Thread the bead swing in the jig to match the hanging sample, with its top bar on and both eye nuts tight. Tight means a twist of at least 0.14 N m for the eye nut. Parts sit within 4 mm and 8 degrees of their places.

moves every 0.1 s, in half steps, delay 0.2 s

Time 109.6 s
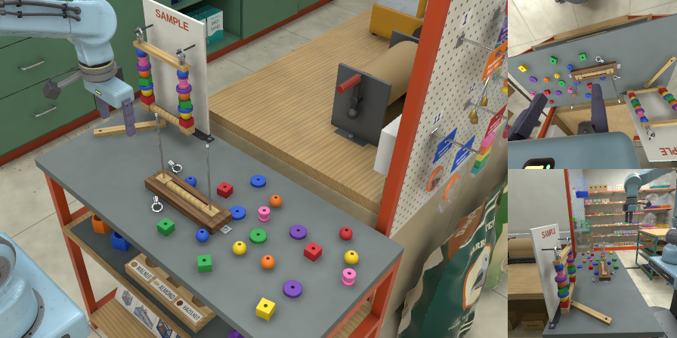C541 R430659473500600500426500568072e386583409

hold
R500494500
R500480500e500482500
R500464500e500464500
R500458500e500456500
R500462500e500458502
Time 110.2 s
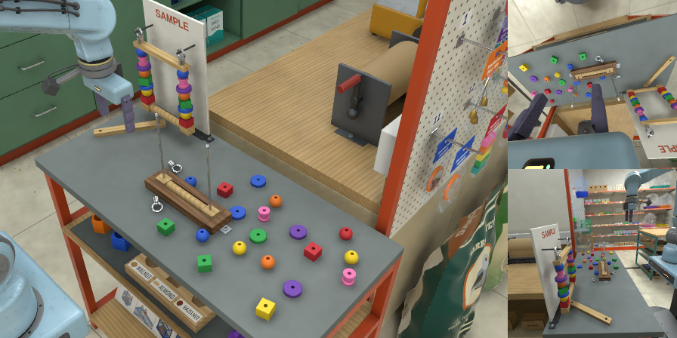C541 R430655473500600500426500568072e386579408

R500474500e500468502
Re500484502
hold
R500498500
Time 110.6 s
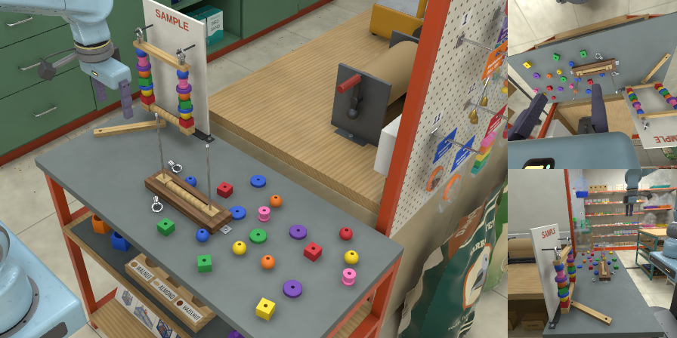C541 R430649472500600500426500568072e386572409

hold
hold
R521500510498508502470
R544500523497516503500
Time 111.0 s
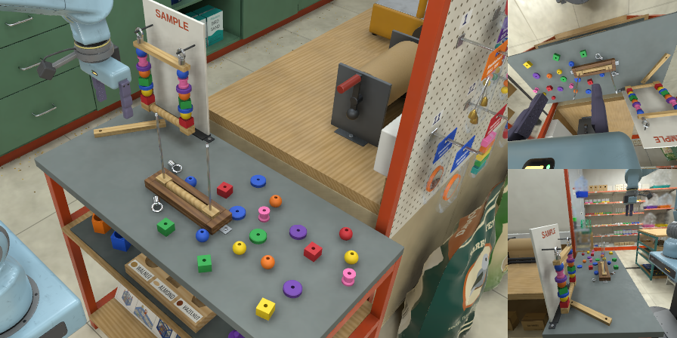C541 R430649472500600500426500568072e386573409

R569502536493522506500
R581500543492528508500
R589500548494532510500e563526582
R590502547496532509500
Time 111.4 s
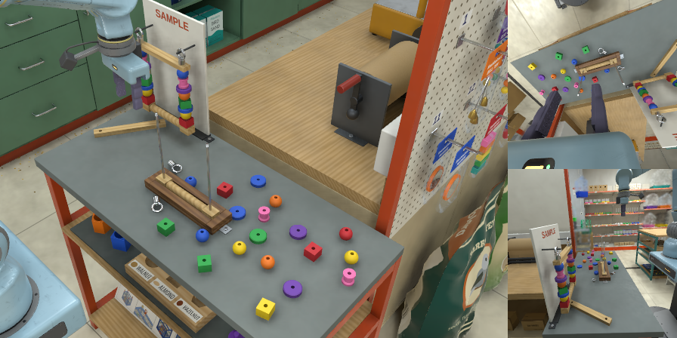C541 R443649479495600496438500578042e396575421

R590502547496530509500
R590506547496530509500
R589516548496530509500
R584530547496530509500
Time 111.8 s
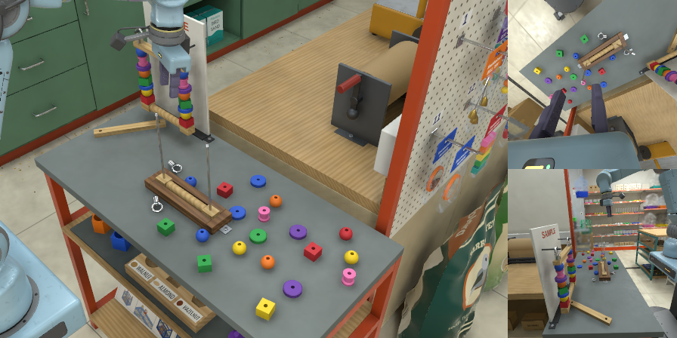C541 R463649490487599494458500591042e411584438

R577548542498530509500
R568564538500530508500
R557578534500530508500
R548588530500530508500
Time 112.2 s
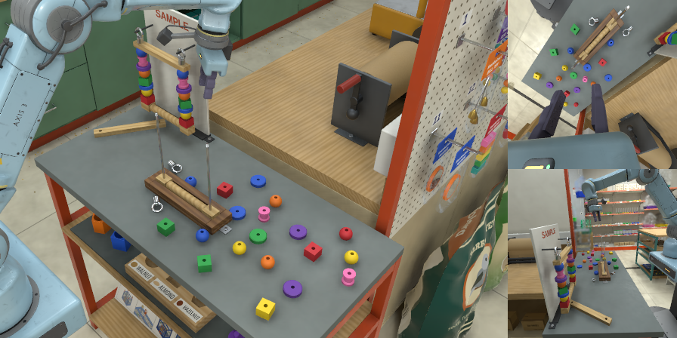C541 R481661500478597496482500598042e428598451

R536594525500530508500
R527596521500530508500
R522600518502530510500
R520602514503528512500
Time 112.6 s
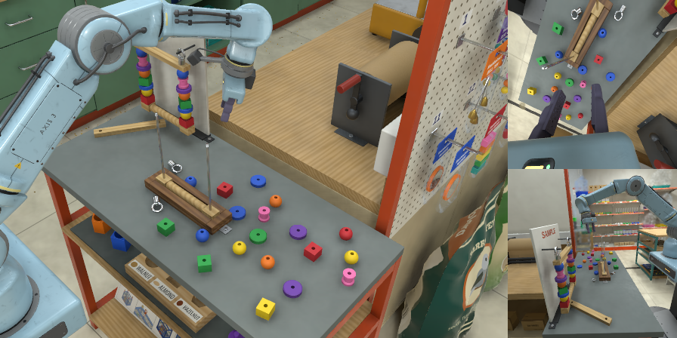C541 R488679505472596500502501600042e438611459

R514602509503528514500
R510600510503528514500
R510600506503530516500
R507598505505530515500
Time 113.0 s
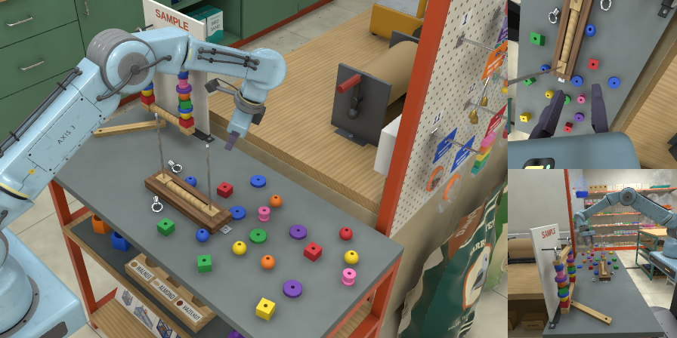C541 R492701508463593509524500597042e447624462

R503590503507532513500
R498580502507532511500
R495566503504526507500
R495548503503520503500
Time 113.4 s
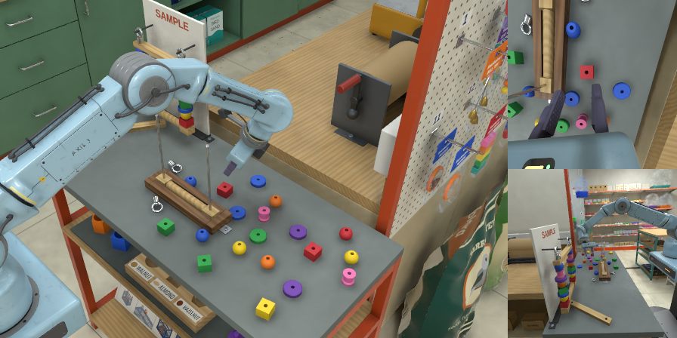C541 R492721509457588522546500589042e454634462

R494528501502512502500
R496514499
hold
hold
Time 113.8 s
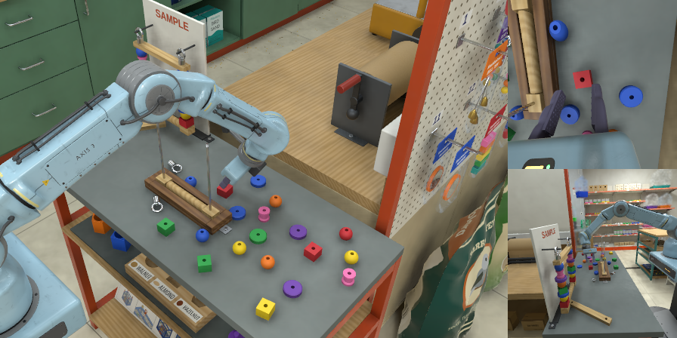C541 R491729509458587527554500584042e455637463

R500500500
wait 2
R495516503500502500500
R491534506
R488546509500502500500
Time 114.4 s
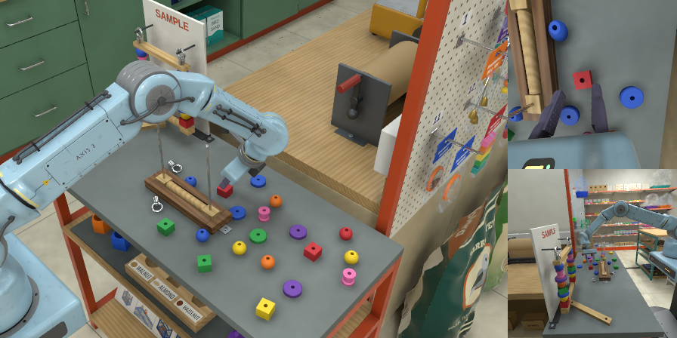C541 R491730509458587528555500584042e455637463

R488544509500502500500
R489534505
R492522502
R496510499
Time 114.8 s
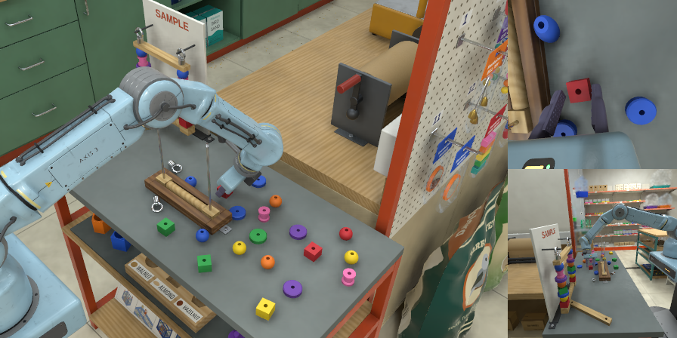C541 R488739511459587528556500583042e455642465

hold
hold
R502498500500502500460
R500500500500502500460
R500500500500500500460
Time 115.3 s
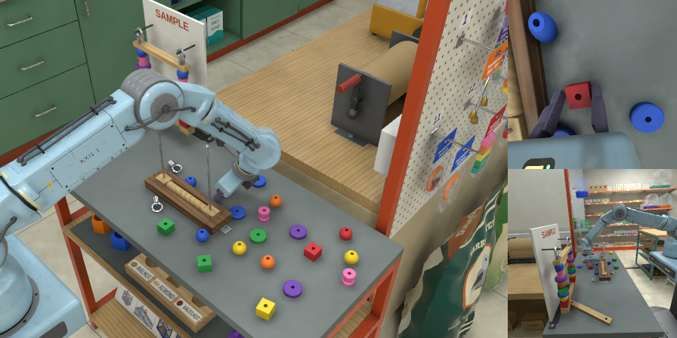C541 R488740511459587528556500583042e455642465

R500500500500498500465
R500500500
hold
R500496500
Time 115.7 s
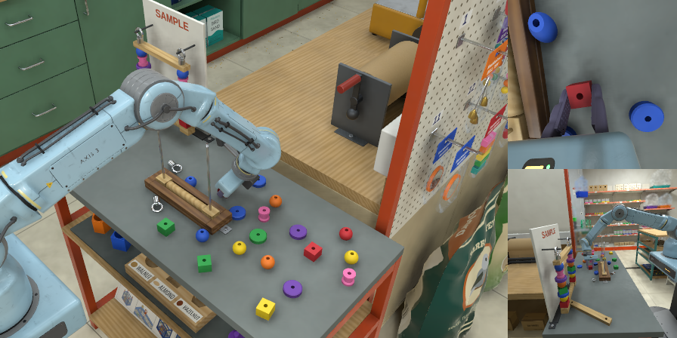C541 R488740511459587528556500583029e455642465

R496478501
R492456502500496500500
R486444501500482500500
R480440500500468500500
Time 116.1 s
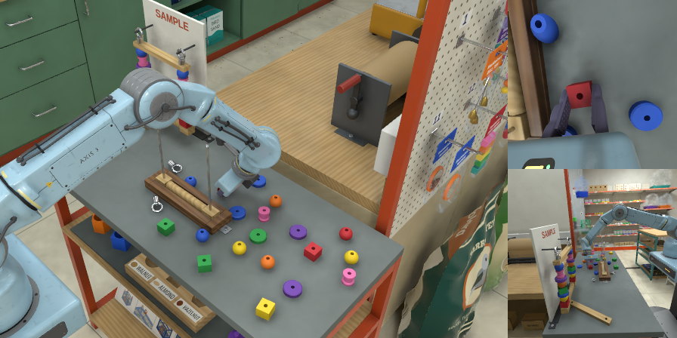C541 R487737511459587528555500583029e454639465

R475440499498462500500
R473440500498462500500
R474442502500462500500
R474442502500462500500
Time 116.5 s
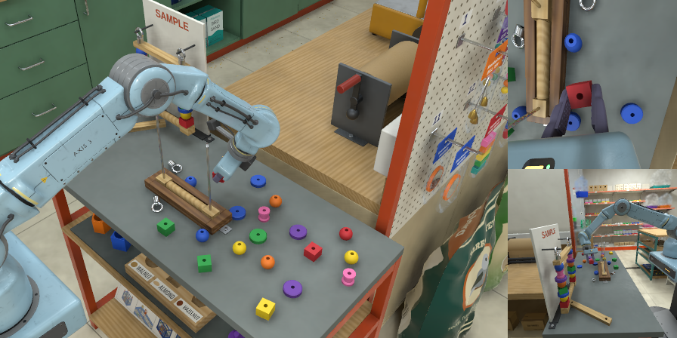C541 R483724511454587517535500594029e450632465

R472442502500460500500
R470444503498462502500
R472444502500462500500
R471444500500462500500
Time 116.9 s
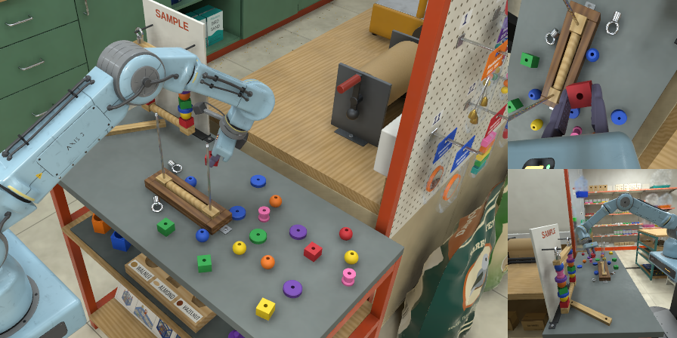C541 R477711511450587503506500600029e446626465

R469442501500460500500
R470444503498462500500
R470446503498462500500
R468446503500462500500
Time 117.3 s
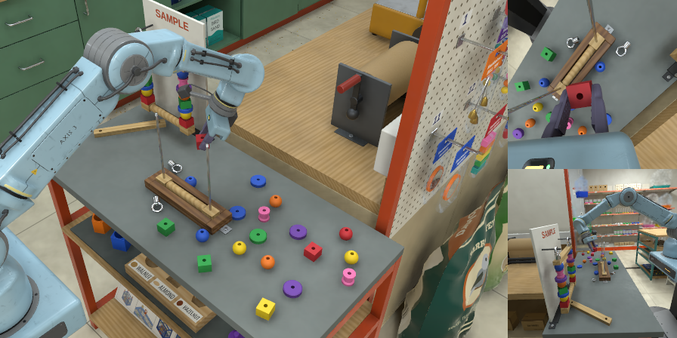C541 R470699511452587489477500597029e441620465

R468446503500462500500
R466448502500462500500
R462450504500460500500
R460454505498462500500
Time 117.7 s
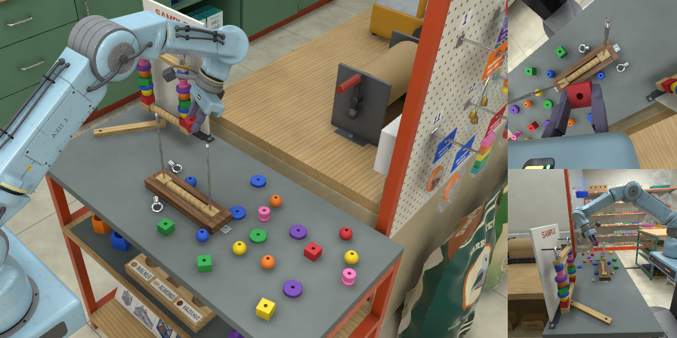C541 R463687512457587475450500587029e435615466

R460464505498468500500
R464478504500474500500
R472490504500484502500
R486500503
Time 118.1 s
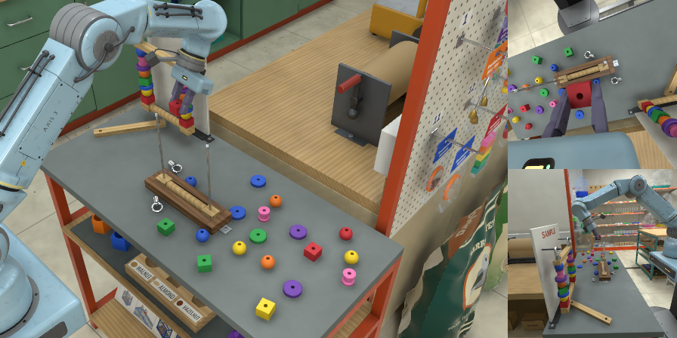C541 R455678513465587465429500571029e428610466

R496502501500500500500
R498500500
hold
hold
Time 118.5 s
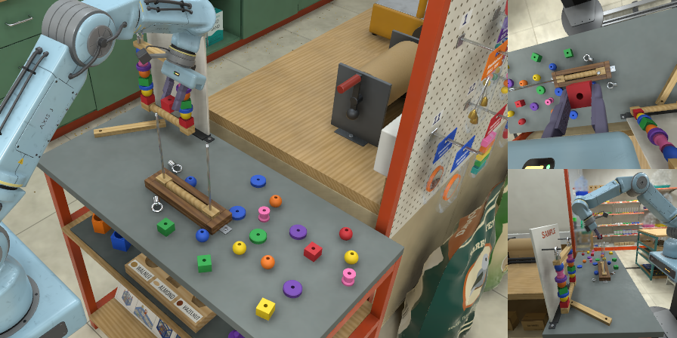C541 R452678513466587463426500567029e427609466

hold
hold
R480502500
R461504500
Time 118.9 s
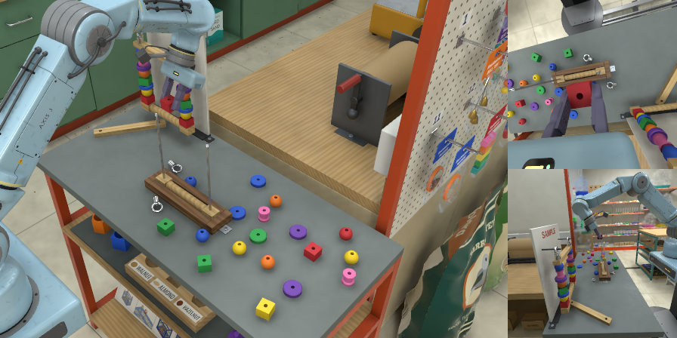C541 R452678513466587463426500567029e427609466

R457506501
R468508503
R484508502
R494510499
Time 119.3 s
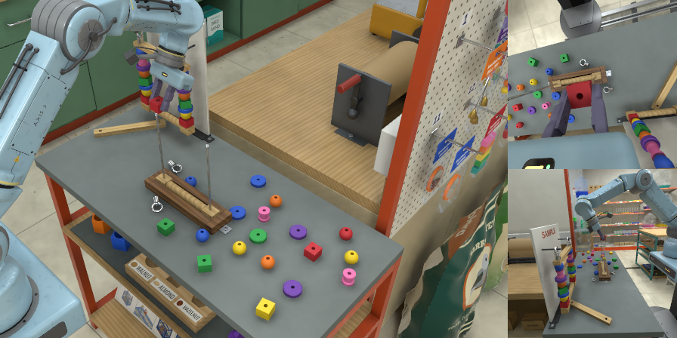C541 R444679514466587463426500567029e423606466

R500514500
R500514502
R500508500
hold
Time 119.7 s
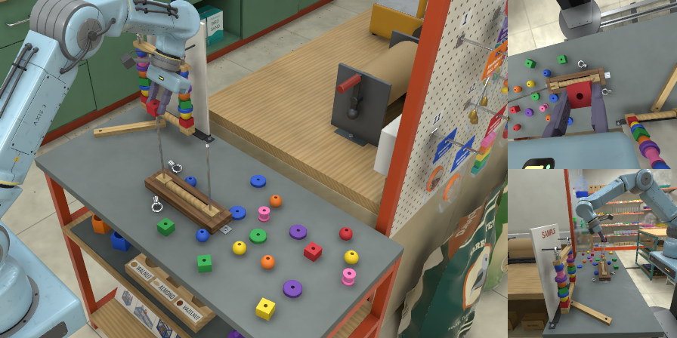C541 R443682514466587463426500567029e423607466

hold
hold
R500522500
R500548500
R500574502
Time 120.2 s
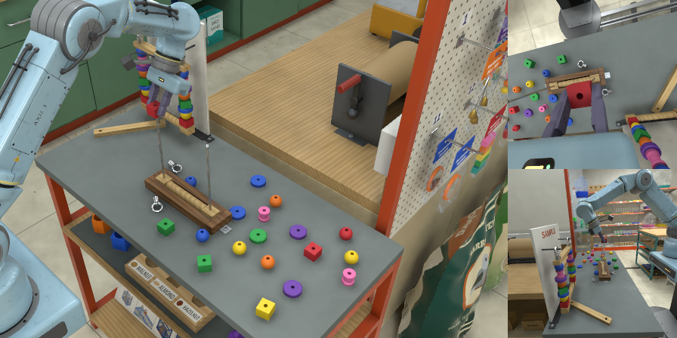C541 R444682514466587463426500567029e424607467

R500588500
R500598500
R500600500
R500598502
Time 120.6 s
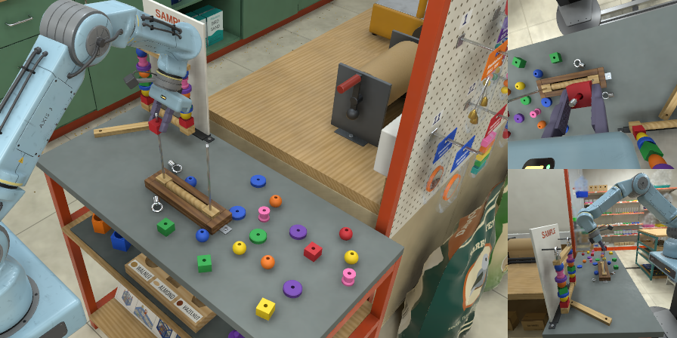C541 R443699514466587463426500567029e427615472

R500596500
R500588500
R500574500
R502554500
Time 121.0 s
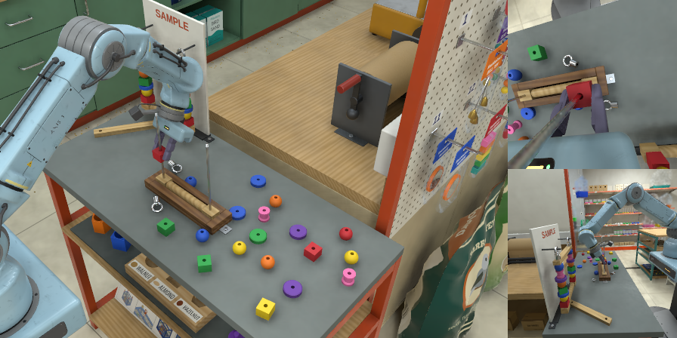C541 R443720514466586463426500567029e430626478

R500536500
R500520500
R500508500500500500513
hold
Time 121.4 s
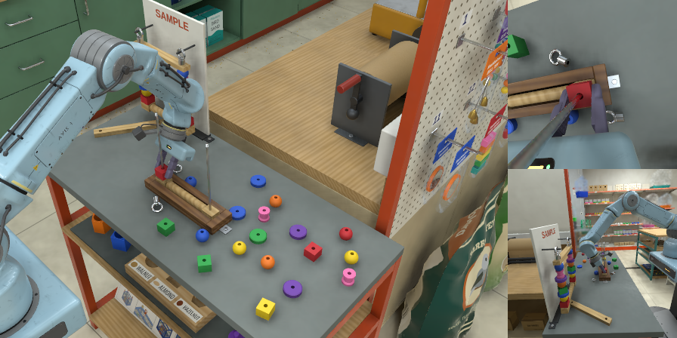C541 R443731514466587463426500568029e432631480

hold
hold
hold
hold
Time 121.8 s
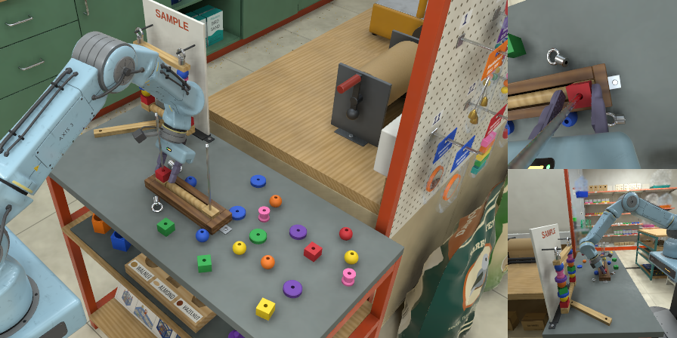C541 R443732514466587463426500568042e432632480

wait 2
R502476510
R506450517500498500500
R508430519503492497500
R510420516507484494500
R509412514512482491500
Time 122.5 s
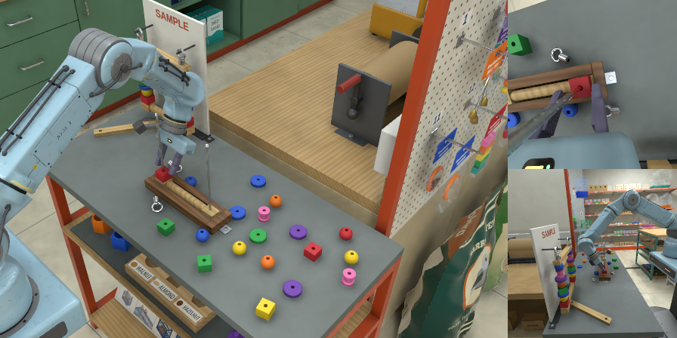C541 R445722516468587463425500566042e430627479

R509408512516482488500
R517418504516482488500
R529438493512480491500
R556454475507474496500
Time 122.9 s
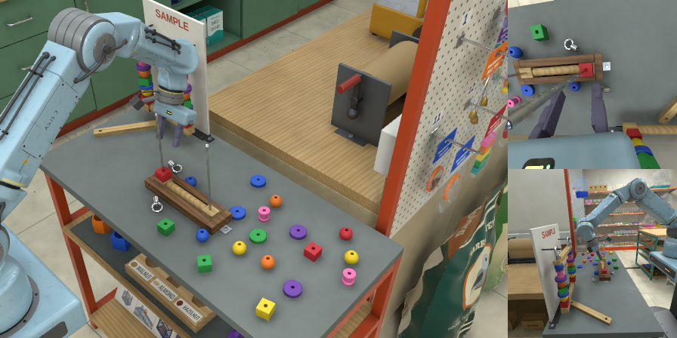C541 R447704519480593469416500555042e425614472

R577466458500470500500
R588480444494466501500
R588494437490464502500
R585498430488464503500
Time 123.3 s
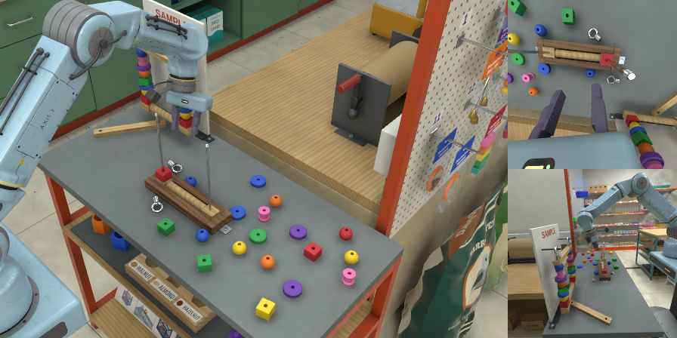C541 R462696511488594467406500535042e429611466

R582500428488466503500
R576502428488466503500
R574504428490464500500
R572506429491462498500
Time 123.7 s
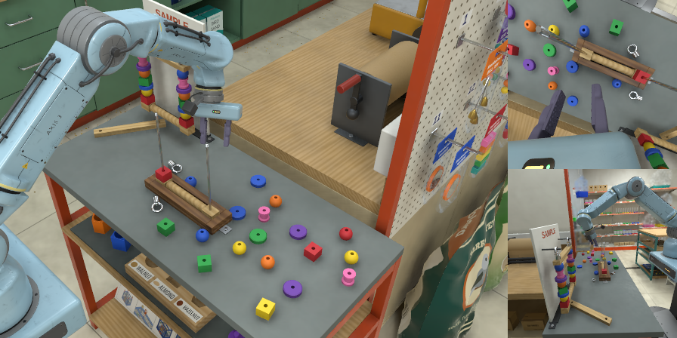C541 R480696495496590457400500509042e436612462

R575506430491462498500
R577508434494464499500
R580512435496464499500
R580516437498462498500
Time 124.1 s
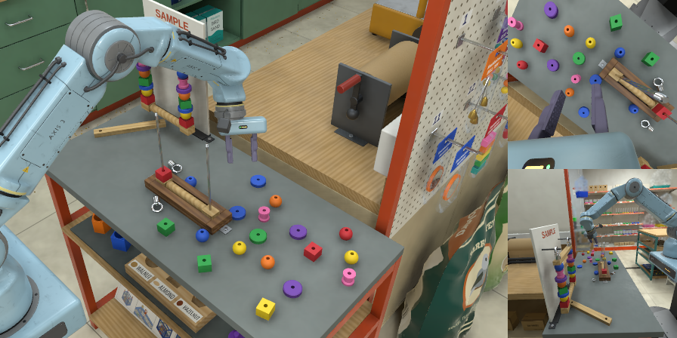C541 R497697480509587452402500481042e441611456

R579524439498462498500
R580532443500462498500
R577542448500462498500
R569558452500462500500
